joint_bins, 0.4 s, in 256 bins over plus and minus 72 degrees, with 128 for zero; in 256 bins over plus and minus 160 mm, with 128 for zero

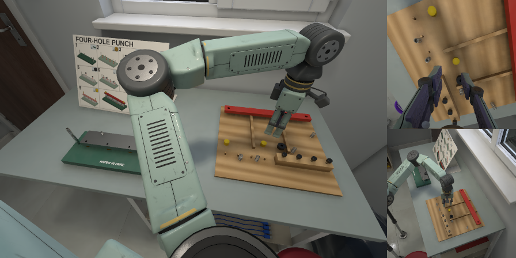R joints -52 110 78 107 67 96 36, 675 -37 122, -1 1 -100, 100 -6 -1, 35. Torso joints 555. Base. Camera 228 35 505, 62 30 -73, 43 -90 0

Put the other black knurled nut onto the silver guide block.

142 123 140 125 137 119 119 74 128 128 128 128
